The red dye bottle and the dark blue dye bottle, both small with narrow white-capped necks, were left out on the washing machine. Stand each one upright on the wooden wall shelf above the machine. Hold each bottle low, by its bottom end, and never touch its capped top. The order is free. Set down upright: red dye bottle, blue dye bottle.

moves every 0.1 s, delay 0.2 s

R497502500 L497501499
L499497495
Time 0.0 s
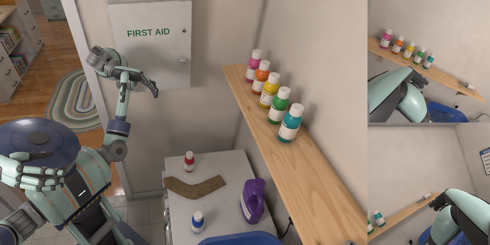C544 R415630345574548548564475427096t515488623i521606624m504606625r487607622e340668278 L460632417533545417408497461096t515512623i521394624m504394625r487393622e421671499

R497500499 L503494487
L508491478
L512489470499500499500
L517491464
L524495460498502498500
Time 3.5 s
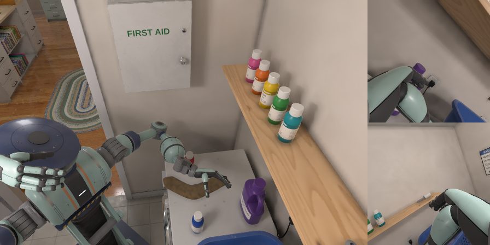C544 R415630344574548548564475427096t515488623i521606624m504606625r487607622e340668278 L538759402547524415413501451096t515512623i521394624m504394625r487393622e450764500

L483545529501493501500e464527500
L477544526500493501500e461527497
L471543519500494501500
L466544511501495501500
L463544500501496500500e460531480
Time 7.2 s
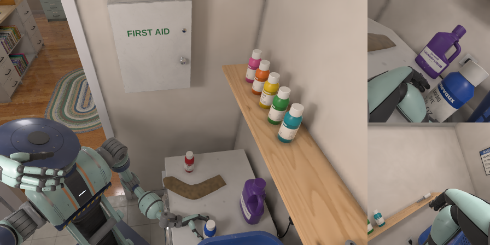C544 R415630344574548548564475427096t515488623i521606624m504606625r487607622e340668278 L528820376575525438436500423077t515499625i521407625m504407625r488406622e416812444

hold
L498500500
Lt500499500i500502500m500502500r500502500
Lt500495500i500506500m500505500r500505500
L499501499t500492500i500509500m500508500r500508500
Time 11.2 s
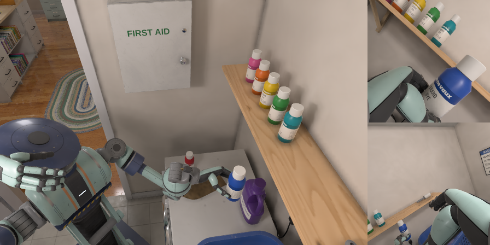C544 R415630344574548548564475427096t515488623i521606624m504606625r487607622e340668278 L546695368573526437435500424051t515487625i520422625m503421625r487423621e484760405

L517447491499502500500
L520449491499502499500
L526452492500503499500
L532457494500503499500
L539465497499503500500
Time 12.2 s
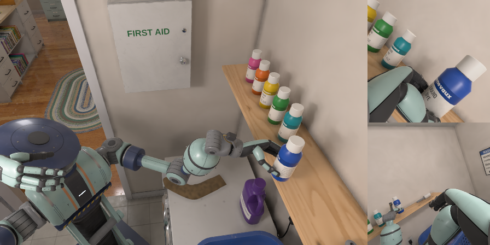C544 R415630344574548548564475427096t515488623i521606624m504606625r487607622e340668278 L579656362567527430428500431051t515487625i520422625m503421625r487423621e488712401

L532515509499501499500
L523515508
L514513506
L506511504
L497507504500499500500
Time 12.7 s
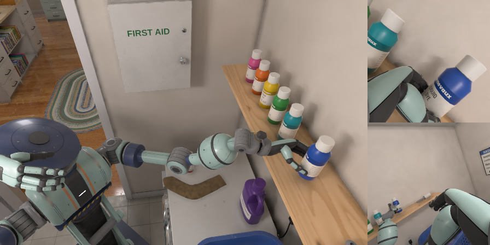C544 R415630344574548548564475427096t515488623i521606624m504606625r487607622e340668278 L601663366565526429426499432051t515487625i520422625m503421625r487423621e488704406

L492504503
hold
hold
hold
hold
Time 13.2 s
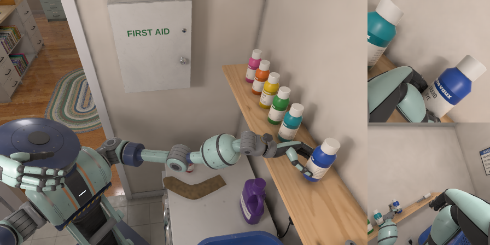C544 R415630344574548548564475427096t515488623i521606624m504606625r487607622e340668278 L603664366566527429427499432051t515487625i520422625m503421625r487423621e487703406

L492507501
L493511499
L494514498
L494512498
L494511500
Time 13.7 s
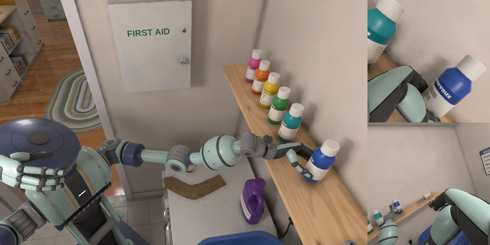C544 R415630345574548548564475427096t515488623i521606624m504606625r487607622e340668278 L603667365566527429427499432051t515487625i520422625m503421625r487423621e488705405

L492508502
hold
hold
L493505503
hold
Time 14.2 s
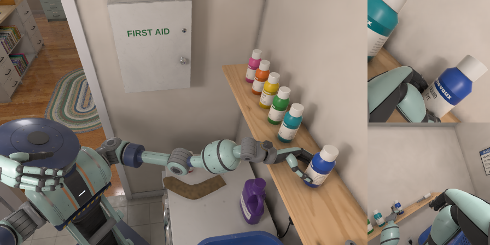C544 R414630344574548548564475427096t515488623i521606624m504606625r487607622e340668278 L604670364566526429427500432051t515487625i521422625m504421625r487423621e488708405

hold
Lt500475496i500514498m500507499r500503500
L493505502t500491500i500505500m500502500r500501500
Lt500501500i500499500m500499500r500499500
L493504502
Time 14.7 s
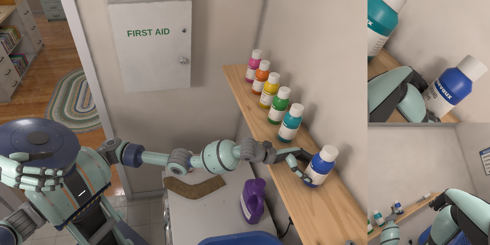C544 R414630344574548548564475427096t515488623i521606624m504606625r487607622e340668278 L604670364566526429427500432051t515488625i521422625m504421625r487423621e489708405

Li499499500m500499500r500499500
Lt499499500i500499500m500499500r500499500
Lt499501500i500497500m500497500r500496500
Lt499505500i500493500m500493500r500491500
Lt499507499i500491500m500491500r500487500
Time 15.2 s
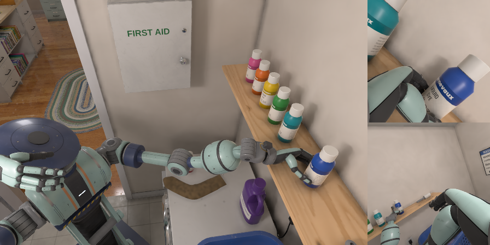C544 R415630344574548548564475427096t515488623i521606624m504606625r487607622e340668278 L604671364566527429427499432057t516491625i521420626m504419625r487422621e489709405

Lt500508500i500490500m500490500r500484499
Lt500504500m500494500r500486499
Li500497500m500498500r499490499
hold
Lr499498500
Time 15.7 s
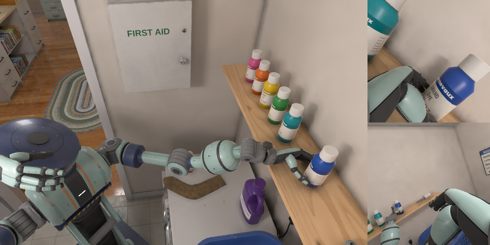C544 R415630344574548548564475427096t515488623i521606624m504606625r487607622e340668278 L604671364566527429427499432077t515499625i521408626m504407625r488403621e489709405

Lr499500500
Lr499502501
Lr499503501
Lt500501500i500498500m500498500r499502501
L490499506t500505500i500495500m500495500r499498500
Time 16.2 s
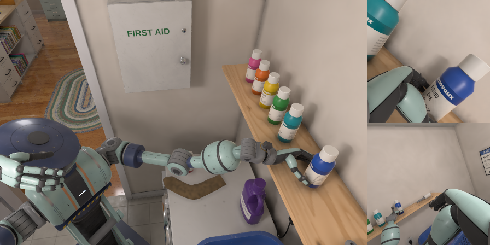C544 R415630345574548548564475427096t515488623i521606624m504606625r487607622e340668278 L604671364566527429427499432077t515499625i521408626m504407625r488402621e489709405

L485496511t500508500i500492500m500491500r498494500
L478491516500500499500t500510499i500493500m500490500r498493500
L472487519t500508499i500492499m500491500r499491500
L465484518500499499500r501496500
L457481515500498500500e503509508
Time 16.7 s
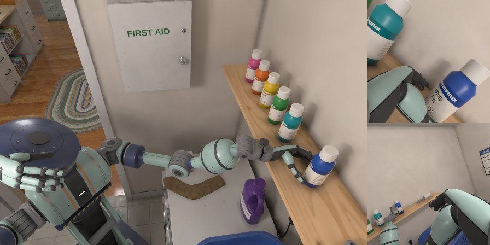C544 R415630344574548548564475427096t515488623i521606624m504606625r487607622e340668278 L597668370566526429427500432096t515510624i521397625m504396626r486394622e490716406

L450480513500497499500
L447481512500497498500
L444487512499496498500
L443493512499496497500
L445506513499496495500
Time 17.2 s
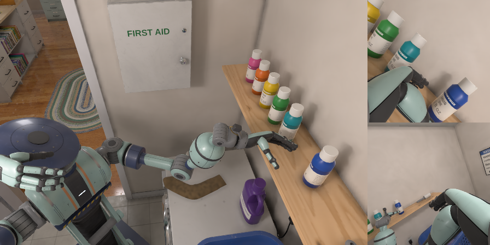C544 R415630344574548548564475427096t515488623i521606624m504606625r487607622e340668278 L573659377570524433431501428096t515512623i521396625m504394626r487393621e491724407

L448518515498495494500e501541510
L457532516497494493500e499552516
L466542515497494493500e495560520
L474549514497494492500
L479552514496494492500
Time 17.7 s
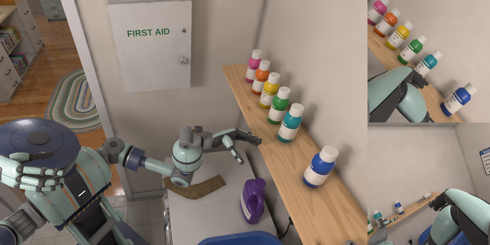C544 R415630344574548548564475427096t515488623i521606624m504606625r487607622e340668278 L551668384578514438438504422096t515512623i521396625m504394626r487393621e490746411

L483554514495494492500
L486555514495494491500e469567531
L488555513495493492500e465563534
L489555513495493492500e460556532
L489555513494492493500e455551528
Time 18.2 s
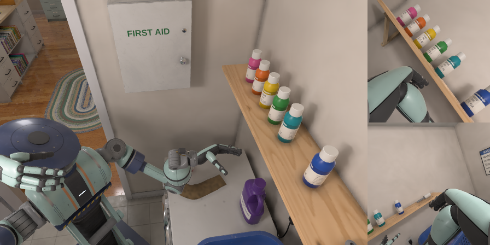C544 R415630344574548548564475427096t515488623i521606624m504606625r487607622e340668278 L543696393585497447447506415096t515512623i521396625m504394626r487393621e477779423

L489555513494492494500e453544525
L488554513494492495500e453537522
L488555513495492497500e454531519
L487554513495492498500e456524515
L487554514495492500500e458519512
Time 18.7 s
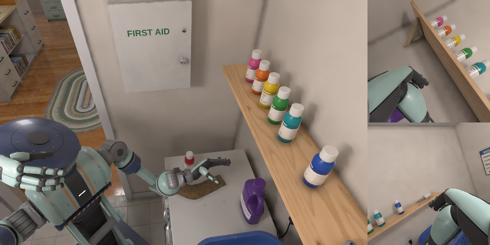C544 R415630344574548548564475427096t515488623i521606624m504606625r487607622e340668278 L538724401590482461460501408096t515512623i521396625m504394626r487393621e451802434

L485553515495491502500e461515510
L483551516496491503500e466511509
L481550516497491504500e476506517
L480549517497491506500e481503519
L478547518497490508500e484501517
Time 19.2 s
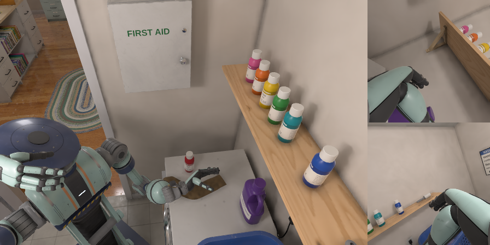C544 R415630344574548548564475427096t515488623i521606624m504606625r487607622e340668278 L531752410595481477475493403096t515512623i521396625m504394626r487393621e428811441

L477546519498490510500e487499518
L474544520500490511500e484500514
L472542521500490511500e484500512
L470540523501490512500e488498515
L469538524501490513500e487498514
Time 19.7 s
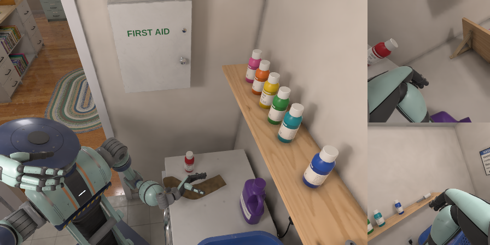C544 R415630345574548548564475427096t515488623i521606624m504606625r487607622e340668278 L519777421600497495495487401096t515512623i521396625m504394626r487393621e414811451

L468535526502490513500e481498508
L466533528502490513500e478498506
L465530530503490512500e478496508
L466527533503491511500e478495510
L468523537502491510500e479493512
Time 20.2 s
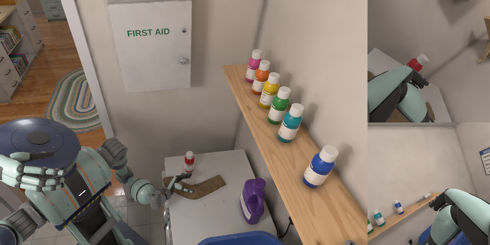C544 R415630345574548548564475427096t515488623i521606624m504606625r487607622e340668278 L503797436597520513515491402096t515512623i521396625m504394626r487393621e399809458

L470521540502491509500e482491515
L476517542502492506500e487490517
L483514543502494504500e492490518
L491510539501495503500e499493516
L497506533
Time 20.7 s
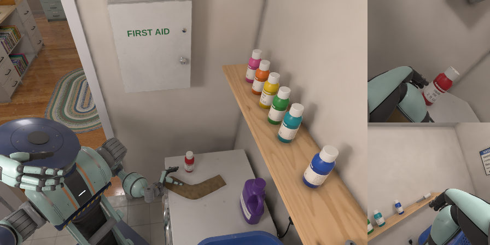C544 R415630345574548548564475427096t515488623i521606624m504606625r487607622e340668278 L487809460589534529531499405096t515512623i521396625m504394626r487393621e384802468

L501504525500498501500
L502503519
L501502510
L499501503
hold
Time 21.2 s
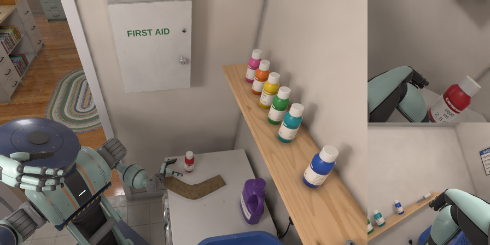C544 R415630345574548548564475427096t515488623i521606624m504606625r487607622e340668278 L487811472588536532535500406096t515512623i521396625m504394626r487393621e381798474

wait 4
L498501499
hold
hold
L505506504t500495501i500501500m500501499r500501500
L512511508t500492502i500504501m500505500r500505500e524507502
L518513511t500492501i500507500m500508500r500508500e530508503
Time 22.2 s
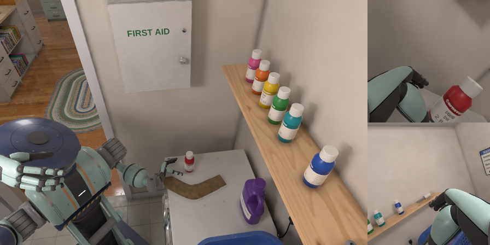C544 R415630344574548548564475427096t515488623i521606624m504606625r487607622e340668278 L488811472588536532535500406096t515512623i521396625m504394626r487393621e382798474

L522514512t500494500i500506499m500510500r500510500e531509500
L523513511i500502499m500505500r500505500e528512491
L520510509t500497500i500500499m500505500r500505500e524514485
L515507507t500497500i500501500m500501500e522512487
L510505505t500489501i500506500m500503500e522508493
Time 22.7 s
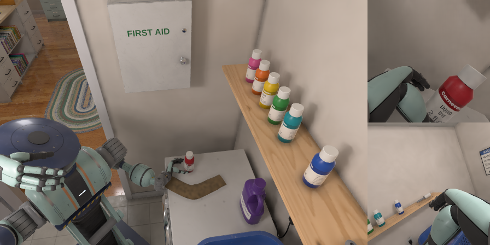C544 R415630345574548548564475427096t515488623i521606624m504606625r487607622e340668278 L499818478588535532535500406082t515502624i521405626m504404625r487403622e390802472

L505503502t500498500i500501500m500501500e519504497
Lt500502500
hold
hold
Lt500499500i500501500m500502500r500502500
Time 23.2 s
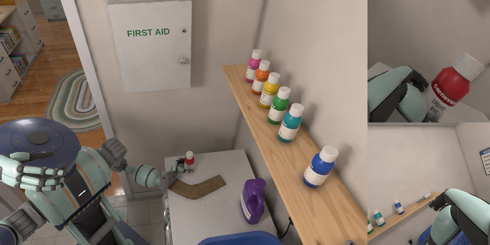C544 R415630345574548548564475427096t515488623i521606624m504606625r487607622e340668278 L504820480588536532535500406076t515498625i521407625m504406625r487406622e392803471

L499501500t500495500i500505500m500505500r500505500
Lt500492500i500508500m500508500r500509500
Lt500490500i500510500m500510500r500510500
Lt500490500i500511500m500511500r500511500
Lt500490500i500511500m500511500r500511500
Lt500504500i500511500m500511500r500511500
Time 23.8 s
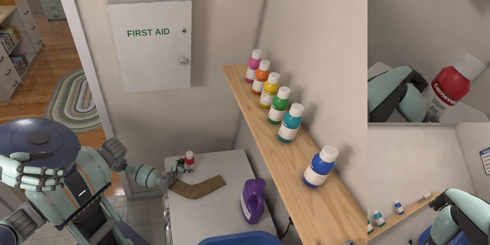C544 R415630345574548548564475427096t515488623i521606624m504606625r487607622e340668278 L504820480588536532534500406059t515491625i521417625m504416625r488416621e392803471

Lt501495500i500502500m500500499r500501500
Lt501480498i500505499m500500499r500501500
Lt502465494i500510498m500502499r500501500
L498499500t502466493i500514497m500506499r500503499
L497492500t503466492i500520496m500512498r500505499
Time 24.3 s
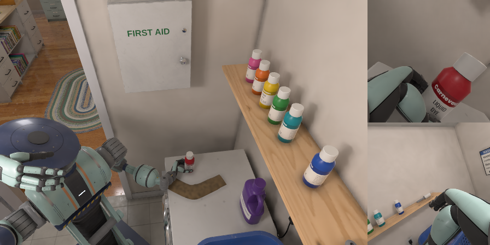C544 R415630344574548548564475427096t515488623i521606624m504606625r487607622e340668278 L504820480588536532534500406052t515488625i521421626m504421625r487421622e392803471

L498484498
L503478491r501505499
L509475483500502499500e530507495
L515472475501504499500e536508495
L519470471501506500500e540508492
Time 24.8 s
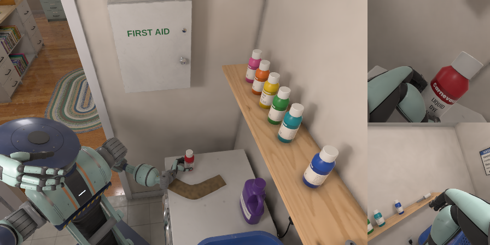C544 R415630345574548548564475427096t515488623i521606624m504606625r487607622e340668278 L505814478588536532534499406050t515486625i521422625m503422625r487422622e395804470

L521468466500507500500e543508489
L521467464500508499500e544506487
L520466463500509499500e545505487
L519465463500510500500e545503486
L518465463501510500500e545501485
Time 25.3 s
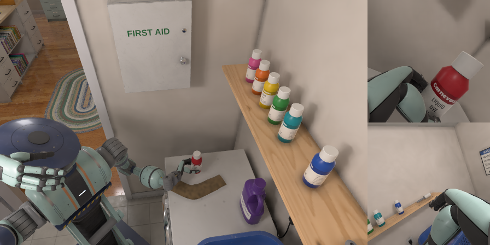C544 R415630345574548548564475427096t515488623i521606624m504606625r487607622e340668278 L518796459591535520521500402050t515487625i521422626m503422625r488422622e412807466

L518465463501510500500e545499484
L517465463500511499500e545497483
L516464463500512499500e544495482
L515463464500512500500e543493481
L515463464500512500500e543490480
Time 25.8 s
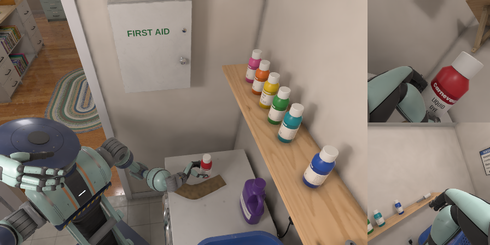C544 R415630345574548548564475427096t515488623i521606624m504606625r487607622e340668278 L528779441593536504504500400050t515487625i521422626m503422625r488422622e432806459

L514462464500512499500e542488480
L513462464500513500500e540486479
L513461464500513500500e539484478
L512460465500513499500e538481478
L511460465500513499500e536480479
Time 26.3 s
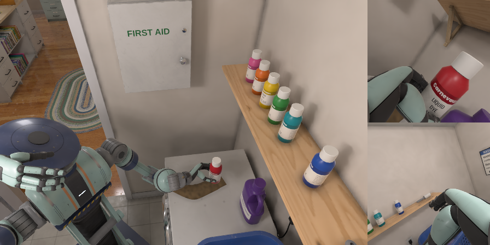C544 R415630345574548548564475427096t515488623i521606624m504606625r487607622e340668278 L537760422592536483482500402050t515487625i521422626m503422625r488422621e452800448

L510459466500514500500
L509457467500514500500
L509457467500513499500
L508456467500513499500e528472479
L507455468500513500500e528469480
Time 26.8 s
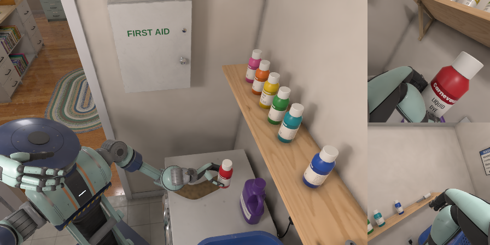C544 R415630345574548548564475427096t515488623i521606624m504606625r487607622e340668278 L544739403585536462459500409050t515487625i521422626m503422625r488422621e469789435

L507454470500512500500e525468479
L506454471500510499500e522467477
L505452472500509499500e520465477
L504452473500507500500e518463477
L504450475500505500500e516460477
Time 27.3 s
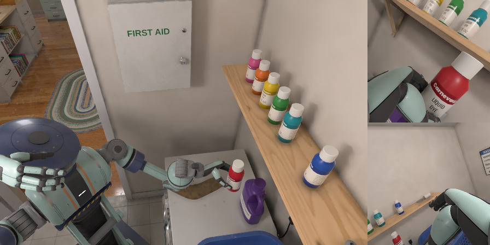C544 R415630345574548548564475427096t515488623i521606624m504606625r487607622e340668278 L550713384574536444440500420050t515487625i521422626m503422625r488422621e483770422

L503449477500503499500e513458478
L503447480e511456480
L503446483499499499500e508454481
L504446489499496500500e506452485
L506445495500495500500
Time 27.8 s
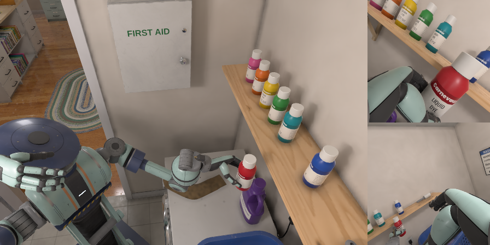C544 R415630344574548548564475427096t515488623i521606624m504606625r487607622e340668278 L553689373572536440436501423050t515487625i521422626m503422625r488422621e489745408

L511448504500494499500
L517452511500493499500
L527464519499493499500
L535477522499494499500
L540493520500496499500
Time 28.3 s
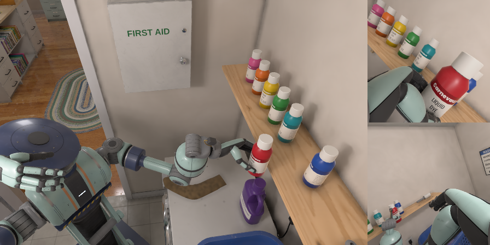C544 R415630344574548548564475427096t515488623i521606624m504606625r487607622e340668278 L563661375578536449445500416050t515487625i521422626m504422625r488422621e490719404

L540503514500498499500
L534509507
L526510502
L517509499
L510506498
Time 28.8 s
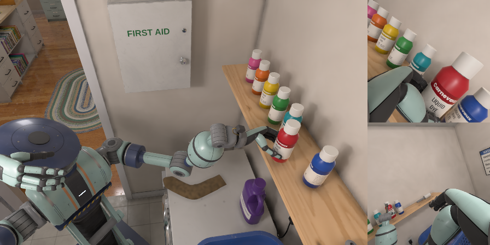C544 R415630345574548548564475427096t515488623i521606624m504606625r487607622e340668278 L583661382580536452448500414050t515487625i521422626m504422625r488422621e490714407

L503502499
L498500500
L496500501500499500500
hold
Lt502467492i499520496m501511497
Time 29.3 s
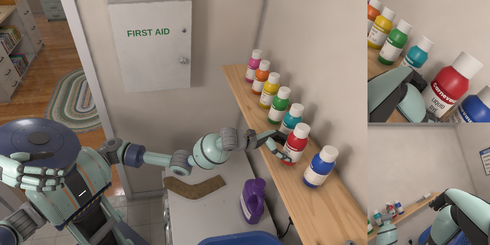C544 R415630345574548548564475427096t515488623i521606624m504606625r487607622e340668278 L588664381580536452448500414050t515487625i521422626m504422625r488422621e490713407

hold
hold
L494497501
hold
L494497501
hold
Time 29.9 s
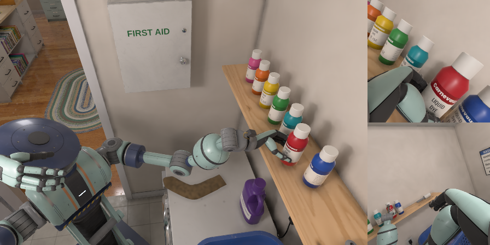C544 R415630344574548548564475427096t515488623i521606624m504606625r487607622e340668278 L588664381580536453449500414050t515487625i520422625m504422625r488422621e490713407

hold
hold
L497504499
L499508498
L500511497
L499511498
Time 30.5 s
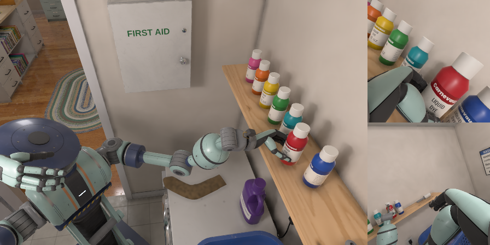C544 R415630345574548548564475427096t515488623i521606624m504606625r487607622e340668278 L588665381580536452449500414050t515487625i520422625m504422625r488422621e490714407

L498510499
L496507500e502501505
Le501498506
L496501501
hold
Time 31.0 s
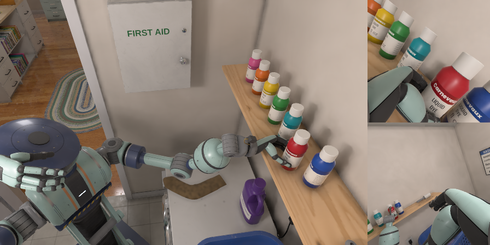C544 R415630344574548548564475427096t515488623i521606624m504606625r487607622e340668278 L589670380580536453449500414049t515487625i520422625m504422625r488422621e491718408

L497501500
L497502500t501475495i500515497m501508498r500503500
L497501499t500491499i500505499m500503499r500501500
Lt499500500i500499500m500499500r500499500
Lt499500500
L496500499i500499500m500499500r500499500
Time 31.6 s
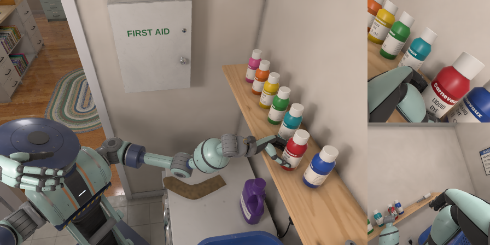C544 R415630344574548548564475427096t515488623i521606624m504606625r487607622e340668278 L589670380580536453449500414052t515489625i521422625m504421625r488422622e491718408

Lt500499500m500499500r500499500
Lt500501500i499497500m500497500r500497500
Lt500505500i500494500m500493500r500493500
Lt500508499i500490500m500491500r500491500
Lt500509500i500490500m500490500r500489500
Lt500505500m500494500r500493500
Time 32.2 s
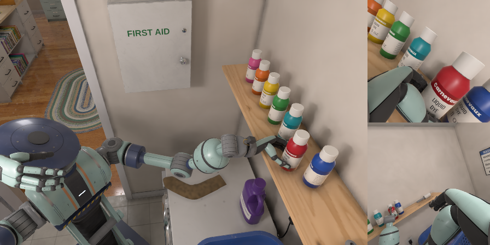C544 R415630344574548548564475427096t515488623i521606624m504606625r487607622e340668278 L589670380580536453449500414065t515494625i521414626m504414625r488414622e491718408

L497500501
hold
Li501500500
L497500500
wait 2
L490499504t500503500i500497500m500497500r500497500
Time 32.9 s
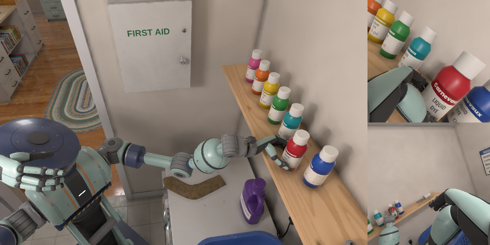C544 R415630344574548548564475427096t515488623i521606624m504606625r487607622e340668278 L589670380580536453449500414077t515499624i521408626m504408625r488407622e491718408

L483497508
L476495513t500502500
L470494516
L461494517
L455494516
